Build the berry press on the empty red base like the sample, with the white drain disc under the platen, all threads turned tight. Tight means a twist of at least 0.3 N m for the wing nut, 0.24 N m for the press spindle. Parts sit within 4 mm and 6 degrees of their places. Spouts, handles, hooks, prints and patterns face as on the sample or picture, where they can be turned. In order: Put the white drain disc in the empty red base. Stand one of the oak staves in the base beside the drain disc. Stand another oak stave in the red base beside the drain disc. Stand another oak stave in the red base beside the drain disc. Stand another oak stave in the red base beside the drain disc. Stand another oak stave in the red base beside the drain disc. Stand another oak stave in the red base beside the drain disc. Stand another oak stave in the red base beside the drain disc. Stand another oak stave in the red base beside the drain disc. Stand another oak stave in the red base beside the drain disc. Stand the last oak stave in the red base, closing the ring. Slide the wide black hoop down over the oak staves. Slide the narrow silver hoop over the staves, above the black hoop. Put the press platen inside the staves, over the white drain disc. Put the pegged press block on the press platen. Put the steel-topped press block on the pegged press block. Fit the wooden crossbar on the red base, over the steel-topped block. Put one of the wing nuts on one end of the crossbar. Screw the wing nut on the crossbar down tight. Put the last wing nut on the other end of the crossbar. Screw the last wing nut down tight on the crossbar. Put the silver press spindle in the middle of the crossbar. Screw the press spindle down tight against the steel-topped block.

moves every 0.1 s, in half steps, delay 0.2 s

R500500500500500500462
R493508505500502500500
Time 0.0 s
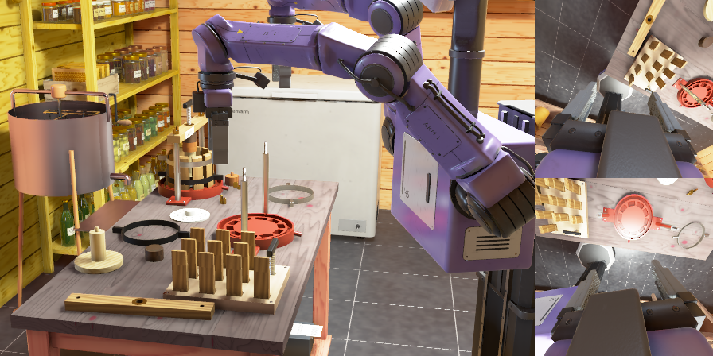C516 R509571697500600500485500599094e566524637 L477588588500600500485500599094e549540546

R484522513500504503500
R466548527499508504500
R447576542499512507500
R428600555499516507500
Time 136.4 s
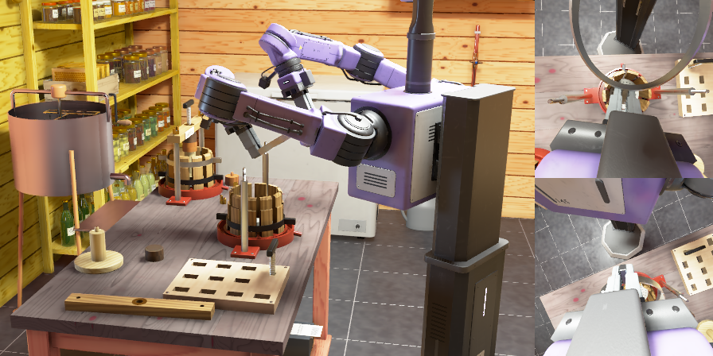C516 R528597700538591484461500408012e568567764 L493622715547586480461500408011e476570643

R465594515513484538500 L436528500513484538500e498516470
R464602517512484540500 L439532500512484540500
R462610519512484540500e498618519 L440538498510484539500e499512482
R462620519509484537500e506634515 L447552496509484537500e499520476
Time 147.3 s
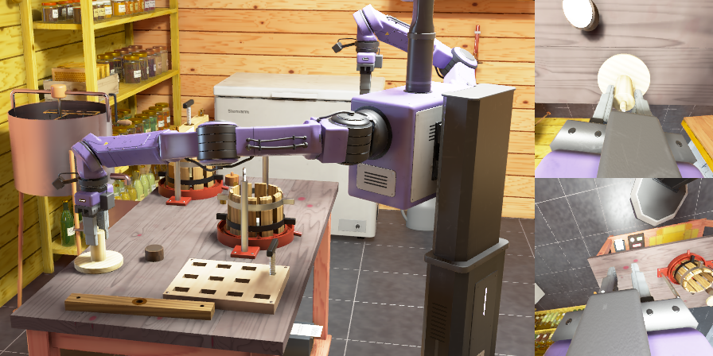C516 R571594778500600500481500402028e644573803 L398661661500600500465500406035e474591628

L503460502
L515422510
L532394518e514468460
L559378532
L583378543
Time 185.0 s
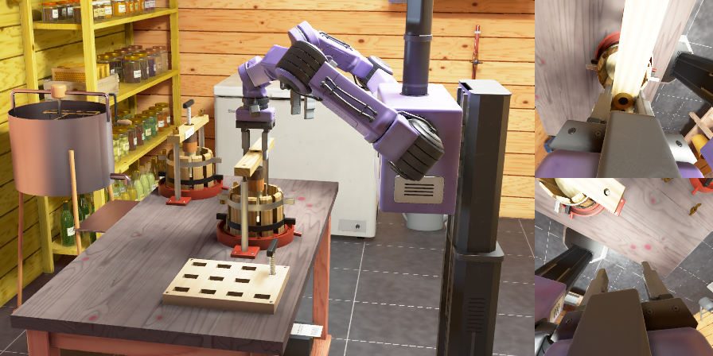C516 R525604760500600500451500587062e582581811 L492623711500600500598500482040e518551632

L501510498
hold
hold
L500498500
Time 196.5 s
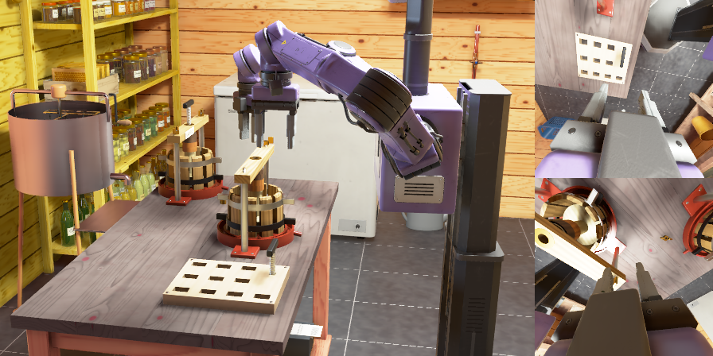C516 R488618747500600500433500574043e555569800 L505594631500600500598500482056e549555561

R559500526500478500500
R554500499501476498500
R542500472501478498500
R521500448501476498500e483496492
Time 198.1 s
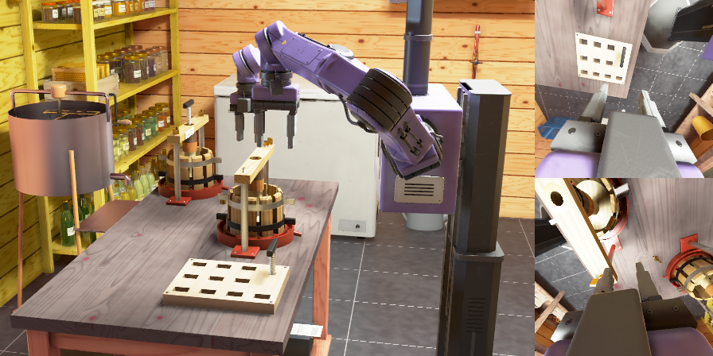C516 R487618746500600500406500533042e552571799 L505594631500600500598500482056e549555561

R550500501500478500500
R543500468501478498500
R532500444501478498500
R514500427501478498500
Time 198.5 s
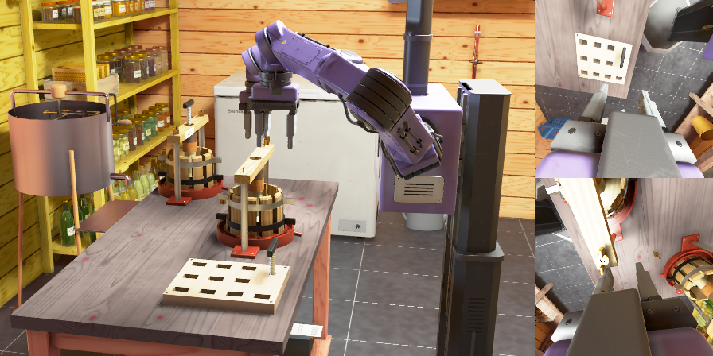C516 R494618752500600500402500521042e559575804 L505594631500600500598500482056e548556561

R496500421500478500500
R476500427500478500500e443488465
R462500445500478500500
R453500476498478499500 L500500500
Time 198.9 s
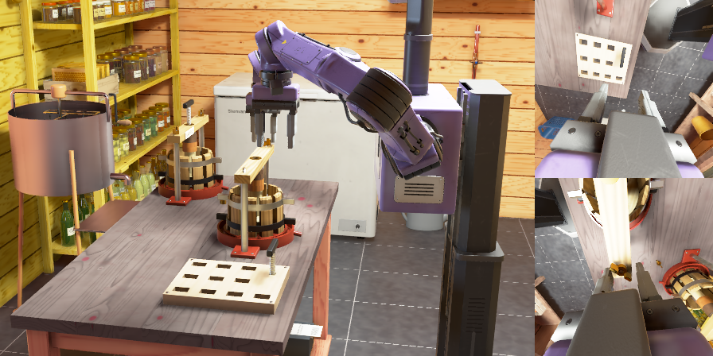C516 R497618742500600500400500508042e556572802 L505594631500600500598500482056e548555561

R451502507497478500500
R459502536499478502500
R470500558499476502500
R488500567502476501500
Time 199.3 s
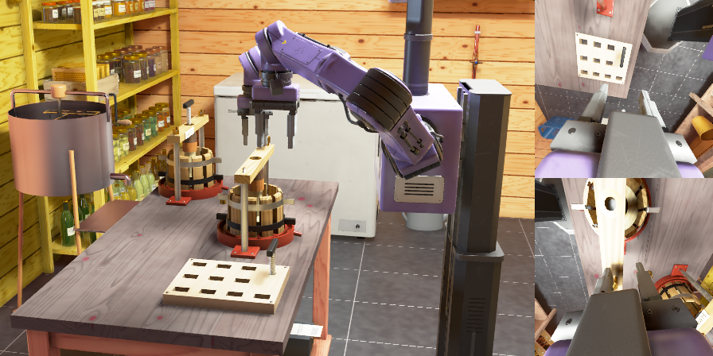C516 R490619737501600500400501494043e548572797 L505594631500600500598500482056e548555561

R507500569500476500500
R526500551500478500500
R539500531500480500500
R533500513502486501500
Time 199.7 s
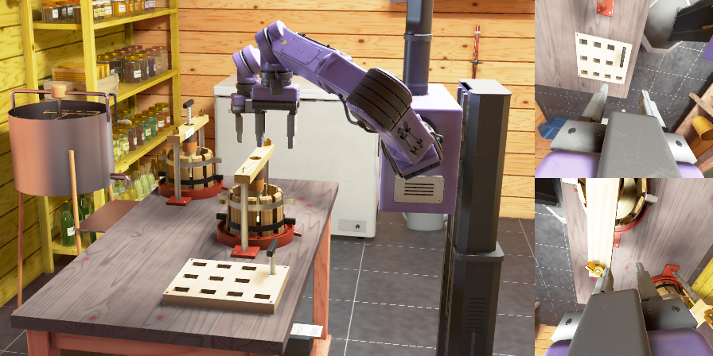C516 R487619746500600500402500482042e551574800 L505594631500600500598500482056e549555561

R522500505
R509500502500496500500
hold
R500500500
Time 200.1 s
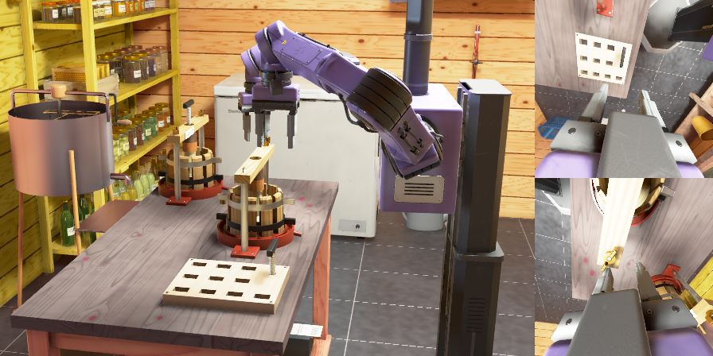C516 R493619750499600500404499473042e557576803 L505594631500600500598500482056e548555561

hold
R510500490500496500500e497508500
R525500474500490500500
R537500453500484500500
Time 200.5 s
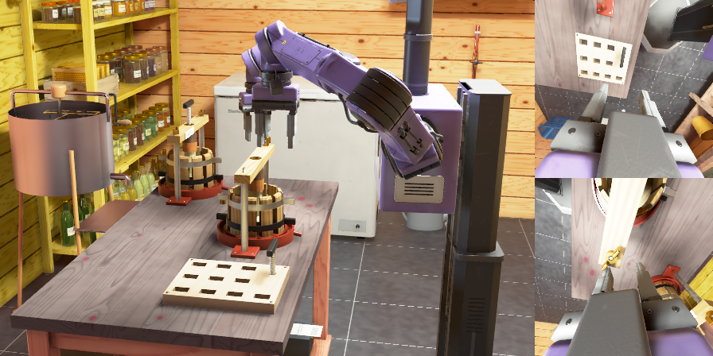C516 R493619750500600500404500473042e557576803 L505594631500600500598500482056e548555561

R537500435500480500500
R524500425500478500500
R504500424500478500500
R483500441500478500500
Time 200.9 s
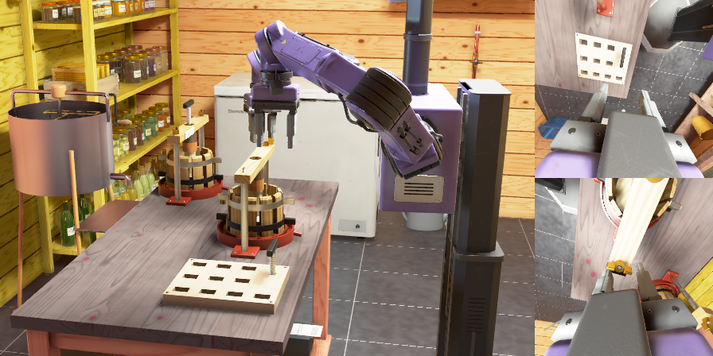C516 R497619744500600500406500466042e556576803 L505594631500600500598500482056e548555561

R462500465500478500500
R451500494500478500500
R445500521500478500500e479514488
R452502544500478500500e496524505
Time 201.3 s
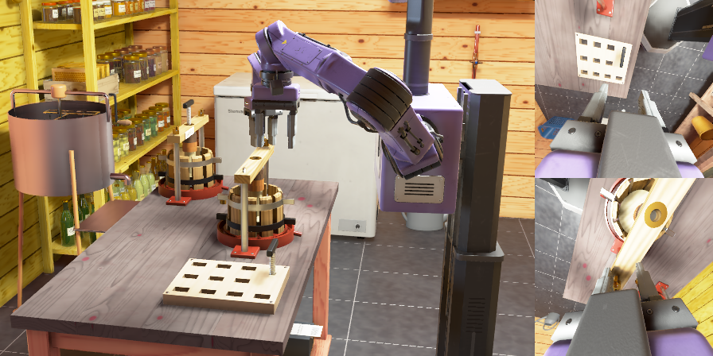C516 R496619734500600500411500454043e549574798 L505594631500600500598500482056e548555561

R463502560500476500500
R483502563500476500500
R508500557500476500500
R533500536499478502500
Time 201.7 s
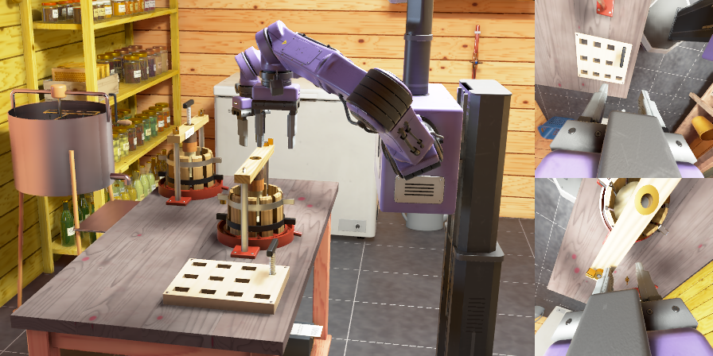C516 R488619740500600500419500442042e548577798 L505594631500600500598500482056e549555561

R553500514500478500500
R564500487500478500500
R567500464500478500500
R558500446500478500500
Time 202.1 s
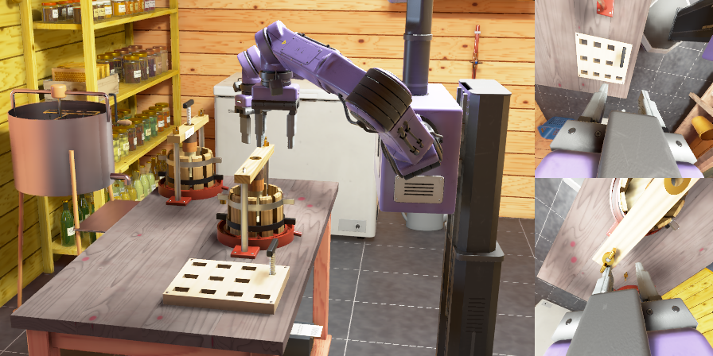C516 R493619745500600500427500432042e554579802 L505594631500600500598500482056e549555561

R541500435500478500500
R517500462501480498500
R489500517e502512504
R479500552
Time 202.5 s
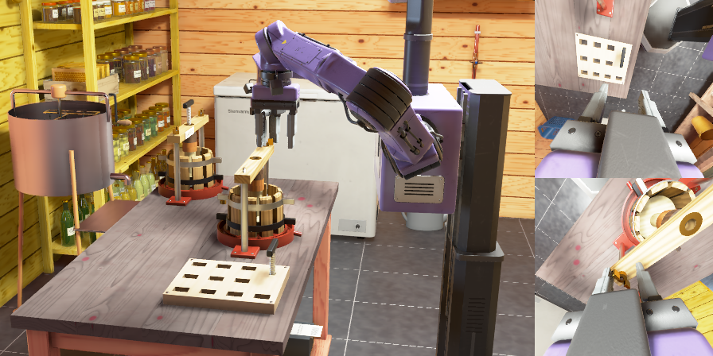C516 R501619739499600500435500424042e554578802 L505594631500600500598500482056e548555561

R482500552
R492500529
hold
hold
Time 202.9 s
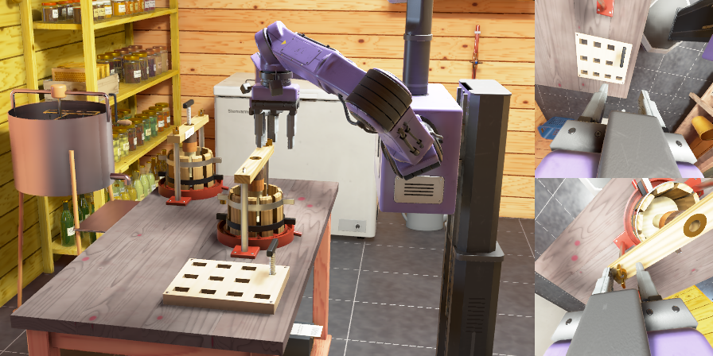C516 R499619743500600500439500421042e555579803 L505594631500600500598500482056e549555561

hold
R500500500500500500460
R502500501500500500460
R502500501500500500463
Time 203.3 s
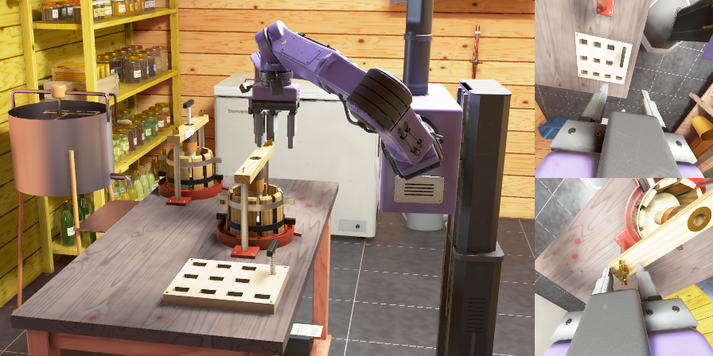C516 R499619743500600500439500421042e555580803 L505594631500600500598500482056e549555561

hold
R501500498500506500500
R501500498500530500500
R501500498500558500500
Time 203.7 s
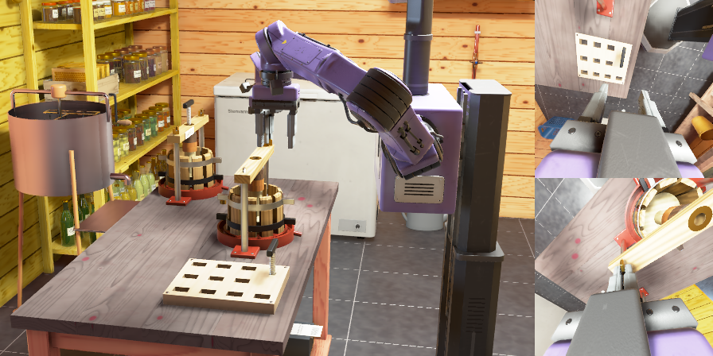C516 R499619744500600500439500421007e556580804 L505594631500600500598500482056e549555561

R501500498500580500500
R501500498500590500500
R501500498500592500500e504486498
R500500500500594500500
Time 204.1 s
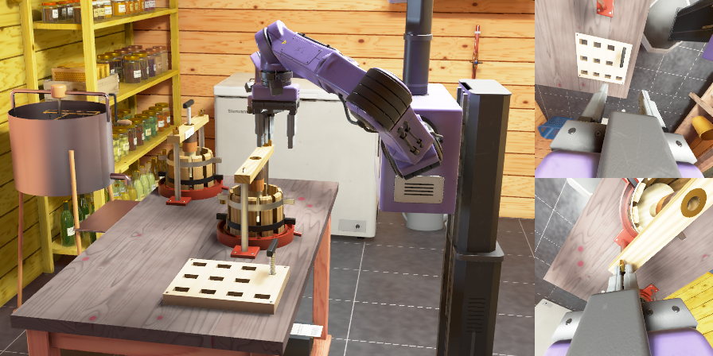C516 R499619744500600500422500438008e556578804 L505594631500600500598500482056e549555561

R500500500500594500500
R499500502500594500500
R500500503500594500500e504486498
R500500503500592500500
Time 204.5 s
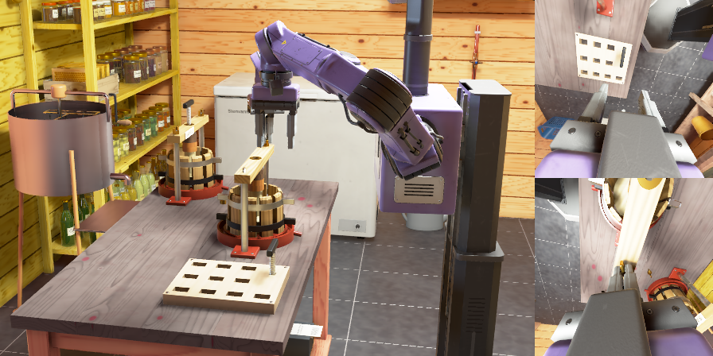C516 R499619743500600500401500485008e557575803 L505594631500600500598500482056e549556561

R500500500500494500500
hold
hold
hold
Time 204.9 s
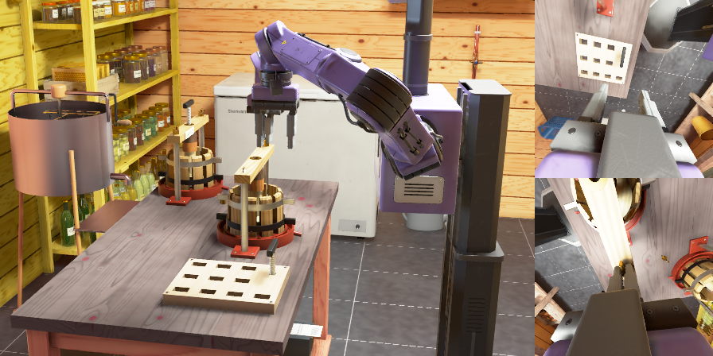C516 R499619743499600500403499526008e558573803 L505594631500600500598500482056e549555561

hold
R502500501500510500500
R502500501500522500500
R502500501500524500500
